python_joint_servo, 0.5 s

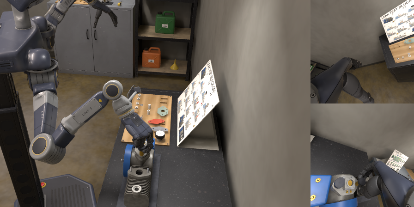R joints 88 66 -57 105 40 -101 44, 395 -530 177, 1 -1 -100, 60 -80 1, 16, tips 12 31 124, 24 60 125, 6 65 125, -10 43 56, -22 42 51. L joints 71 101 -42 103 91 -103 35, 423 298 359, 0 0 -100, -100 0 0, 96, tips 15 12 123, 21 -106 124, 4 -106 125, -13 -107 122, -28 -104 102. Torso joints 621. Base. Camera 156 -1294 887, 29 79 -55, 95 -32 4
right.servo_j([1.539, 1.159, -0.999, 1.834, 0.700, -1.759, 0.771])
right.gripper.move(0.016)
right.move_thumb(0.012, 0.031, 0.124)
right.move_index(0.024, 0.060, 0.125)
right.move_middle(0.006, 0.065, 0.125)
right.move_ring(-0.010, 0.043, 0.056)
right.move_little(-0.022, 0.042, 0.051)
left.servo_j([1.242, 1.764, -0.742, 1.801, 1.584, -1.797, 0.604])
left.gripper.move(0.096)
left.move_thumb(0.015, 0.012, 0.123)
left.move_index(0.021, -0.106, 0.124)
left.move_middle(0.004, -0.106, 0.125)
left.move_ring(-0.013, -0.107, 0.122)
left.move_little(-0.028, -0.104, 0.102)
torso.move(0.621)
base.move(0.000, 0.000, 0.000)

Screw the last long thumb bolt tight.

right.servo_j([1.543, 1.159, -0.996, 1.840, 0.702, -1.765, 0.772])
right.gripper.move(0.000)
right.move_thumb(0.015, 0.037, 0.123)
right.move_index(0.024, 0.058, 0.124)
right.move_middle(0.006, 0.061, 0.125)
right.move_ring(-0.011, 0.043, 0.056)
right.move_little(-0.021, 0.041, 0.051)
left.servo_j([1.246, 1.762, -0.737, 1.804, 1.587, -1.799, 0.604])
